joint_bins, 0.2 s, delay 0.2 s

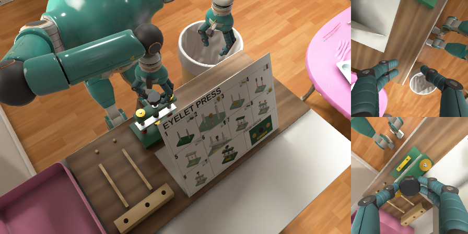R joints 144 57 -86 112 118 -86 37, 413 -47 203, 0 0 -100, 68 73 0, 38, tips 0 -29 145, 12 25 146, -12 27 147. L joints 142 92 -83 129 -60 95 -90, 374 232 214, 0 0 -100, -93 -37 0, 46, tips 0 32 145, 12 -31 146, -12 -31 146. Torso joints 342. Base. Camera 834 -287 900, -40 31 -86, 60 80 1

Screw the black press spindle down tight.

139 128 114 128 133 137 208 47 128 128 128 128 128 128 128 128 128 128 128 128 128 128 128 128 93 128 128 128 128 128 128 128 128 128 128 128 128 128
